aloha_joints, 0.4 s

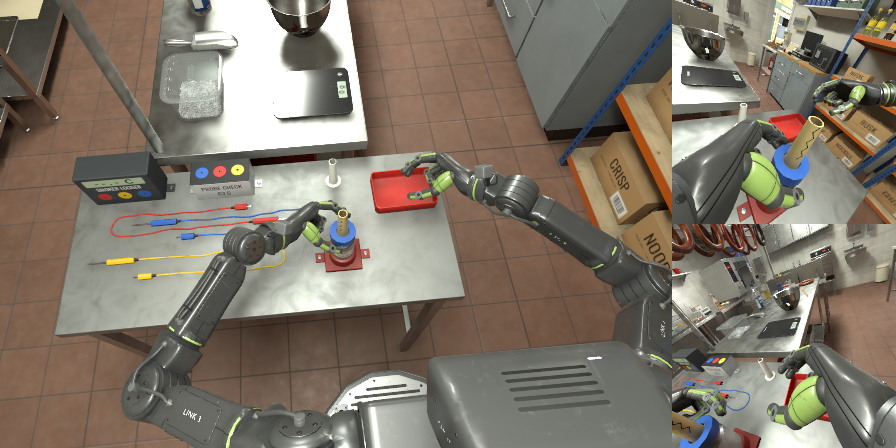R joints 53 42 -55 105 -122 41 -105, 544 -34 185, 1 83 -56, 100 -1 1, 45, tips 15 17 124, 24 77 126, 6 77 125, -10 40 66, -22 39 59. L joints 34 56 -40 107 98 -44 27, 464 131 137, -21 -78 -58, -97 26 1, 68, tips 15 -5 124, 24 -88 126, 6 -88 126, -10 -40 66, -21 -39 60. Torso joints 453. Base. Camera 66 168 995, 44 -3 -90, -10 -99 -1
[0.591, 0.972, -0.690, 1.860, 1.709, -0.761, 0.467, 0.71, 0.015, -0.005, 0.124, 0.024, -0.088, 0.126, 0.006, -0.088, 0.126, -0.010, -0.040, 0.066, -0.021, -0.039, 0.060, 0.921, 0.726, -0.961, 1.838, -2.128, 0.707, -1.828, 0.47, 0.015, 0.017, 0.124, 0.024, 0.077, 0.126, 0.006, 0.077, 0.125, -0.010, 0.040, 0.066, -0.022, 0.039, 0.059, 0.453, 0.000, 0.000, 0.000]

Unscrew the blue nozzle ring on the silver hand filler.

[0.890, 0.650, -0.751, 1.285, 2.011, -1.462, -0.164, 0.70, 0.015, -0.006, 0.125, 0.024, -0.088, 0.126, 0.006, -0.088, 0.126, -0.010, -0.040, 0.066, -0.021, -0.039, 0.060, 0.921, 0.727, -0.961, 1.838, -2.127, 0.707, -1.829, 0.47, 0.015, 0.017, 0.124, 0.024, 0.077, 0.126, 0.006, 0.077, 0.125, -0.010, 0.040, 0.066, -0.021, 0.040, 0.059, 0.453, 0.000, 0.000, 0.000]
